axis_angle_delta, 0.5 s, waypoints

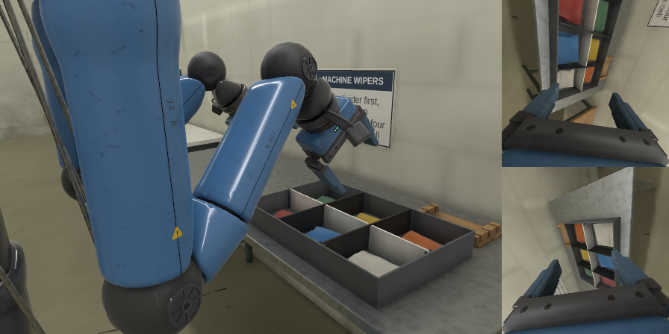R 453 -109 330, 68 10 -73, -73 0 -68, 94. L 450 114 328, 68 -8 -72, 73 1 69, 94. Base. Camera -2 -547 512, 48 83 -29, 86 -51 -5

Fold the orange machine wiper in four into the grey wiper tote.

done
